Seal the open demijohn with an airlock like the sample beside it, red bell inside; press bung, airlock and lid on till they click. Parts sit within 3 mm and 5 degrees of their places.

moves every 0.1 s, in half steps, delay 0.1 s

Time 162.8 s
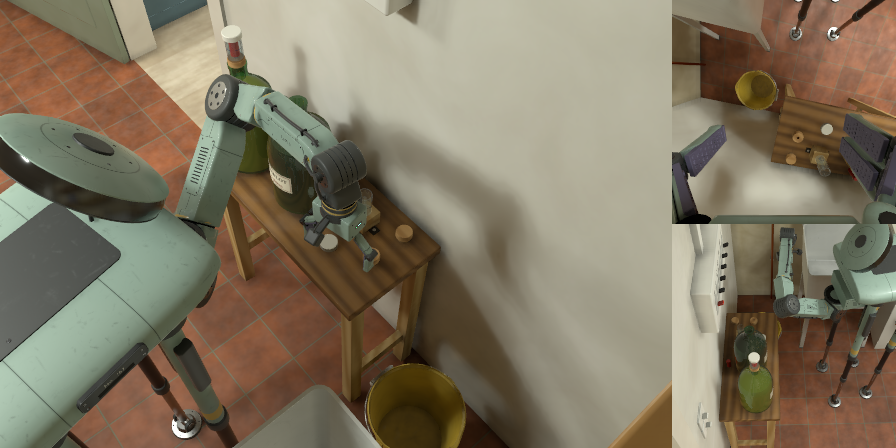C555 R495756412500600500421500562120e443725479

hold
R500494500
R500482500e500482500
R500464500e500464500
R500452500e500454500
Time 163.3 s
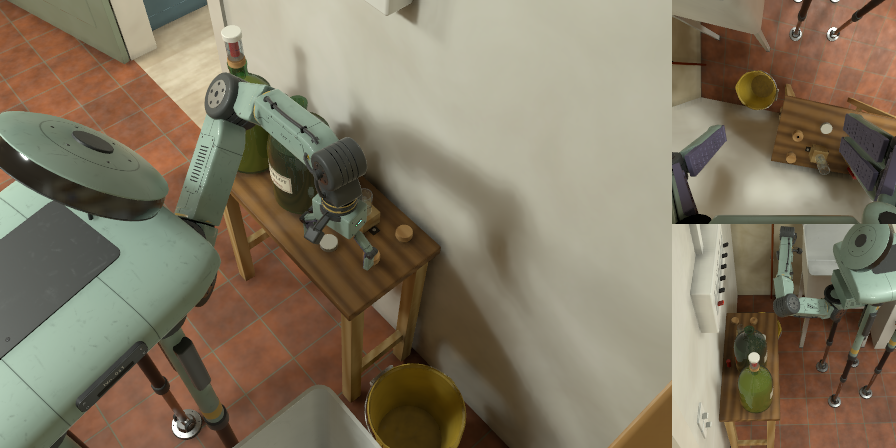C555 R495753412500600500421500562120e443723479

R500446500e500452497
R500452500e500454497
R500458500e500458500
R500466500e500462503
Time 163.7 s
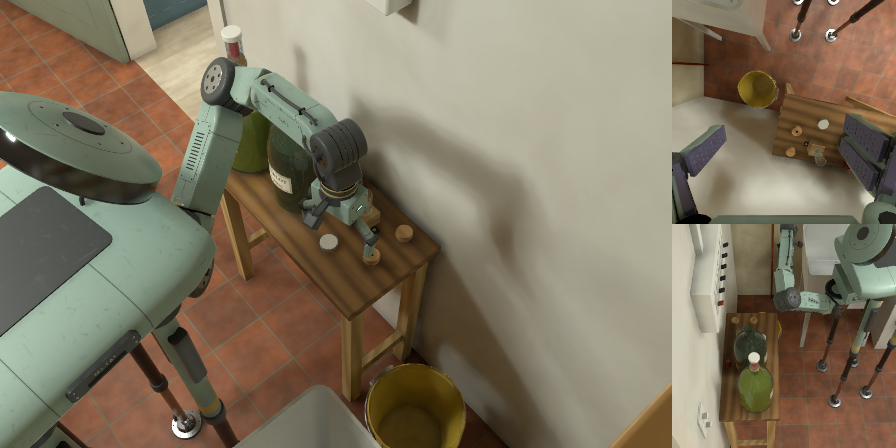C555 R495743412500600500421500562120e443713479

R500476500e500468503
hold
hold
hold
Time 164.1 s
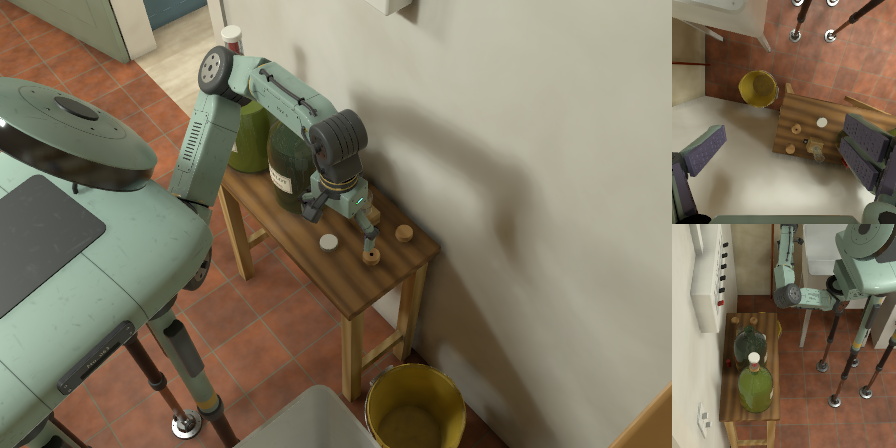C555 R495739412500600500421500562120e443707479

hold
hold
R506526516500500500460
R515554532500500500460
R521576548500500500460
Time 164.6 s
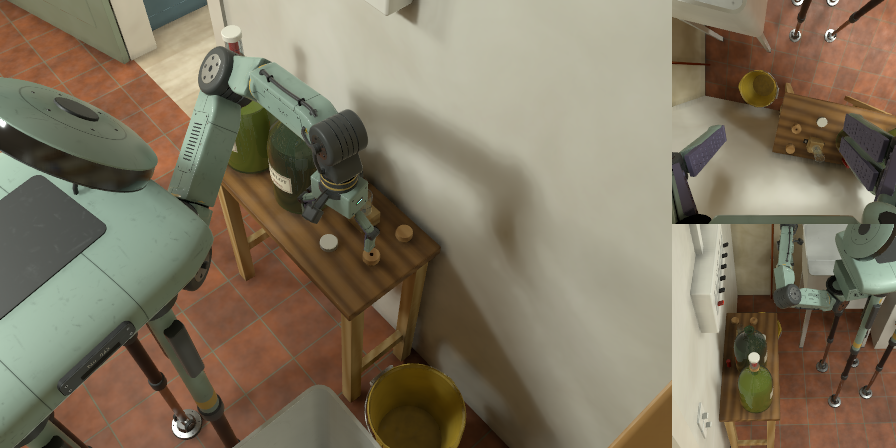C555 R496741413500600500421500562120e442709480

R525588552500500500460
R525592555500500500461
R525592555
R524592557e481552527
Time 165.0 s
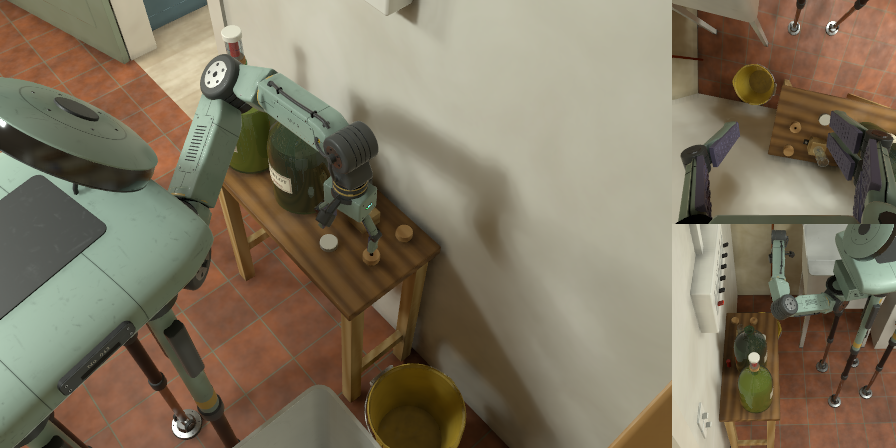C555 R501758424500600500421500562094e440720487

R525594555
R525594555
R524596557
R522596555
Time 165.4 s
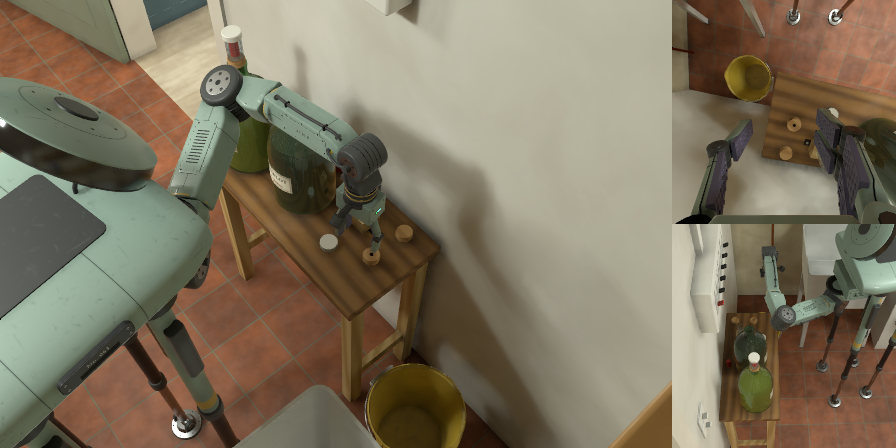C555 R506778435500600500421500562072e437732492

R522596555e484550515
R521594554e485544510
R519594555e488544508
R518596553
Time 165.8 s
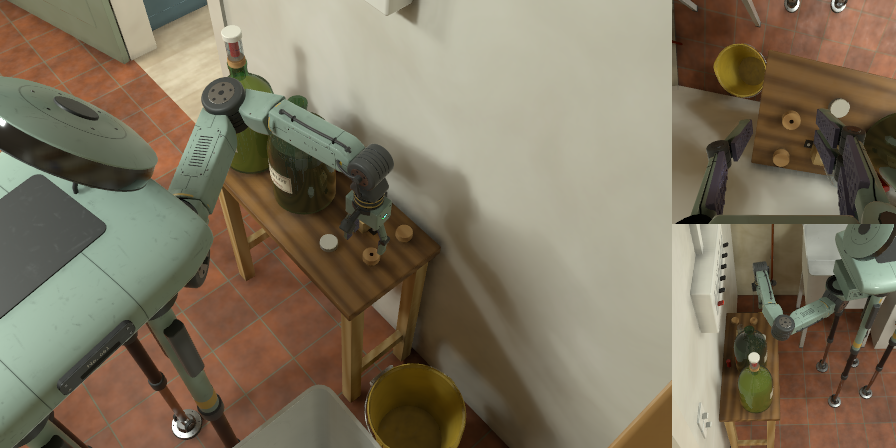C555 R510798447499600500422500562072e434743496

R518592548
R513580536
R509564522
R504536510
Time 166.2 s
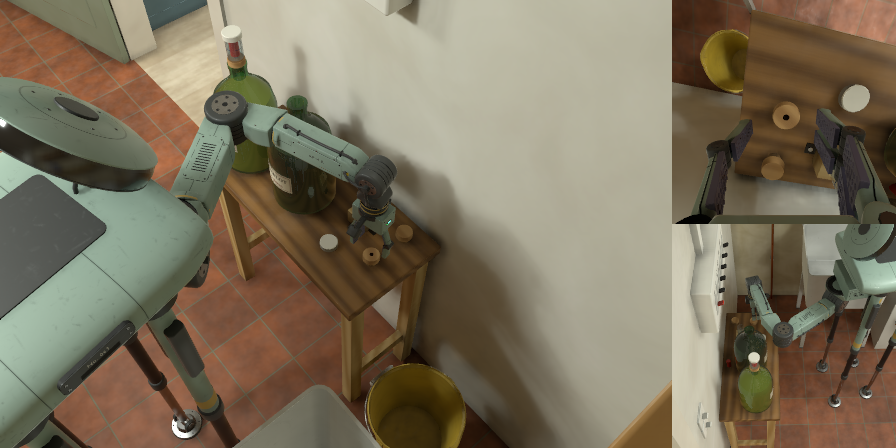C555 R513818456499600499421500562072e433754497

hold
hold
hold
R500522500500500500488e503502500
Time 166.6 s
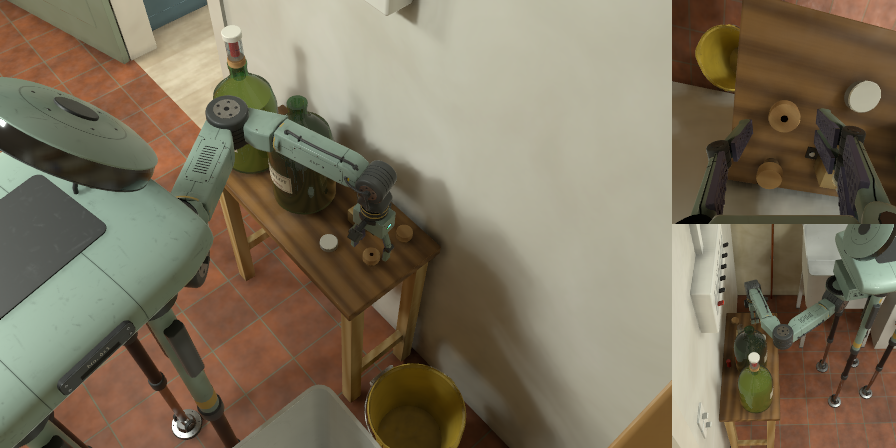C555 R514822458500600500421500562072e432757497

R500542500
R500544500
R500532500
R500516500
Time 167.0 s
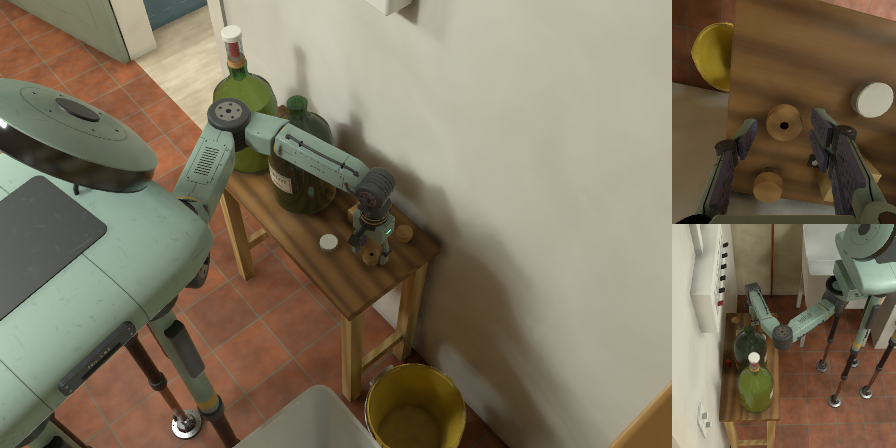C555 R514829458500600500421500562060e433759497

R500504500
R500500500
hold
R500500500500500500460
R500500500500500500460
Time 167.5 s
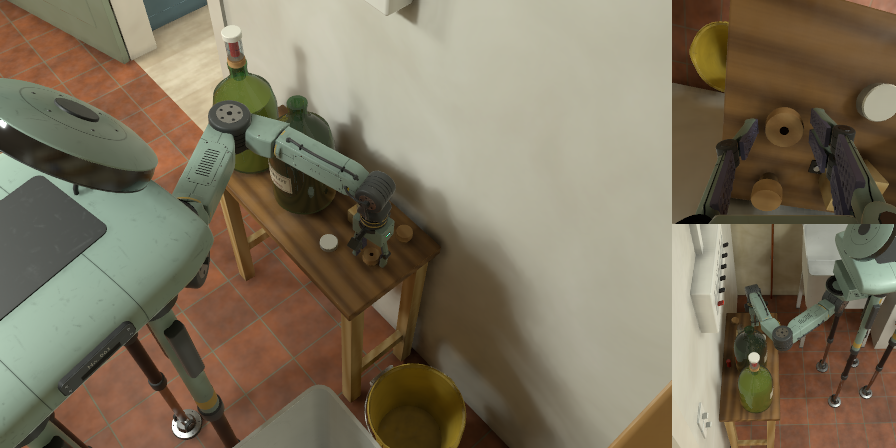C555 R514831458500600500421500562060e433760497

R500500500500500500460
R500500500500500500460
R500500500500500500460
R500500500500500500490
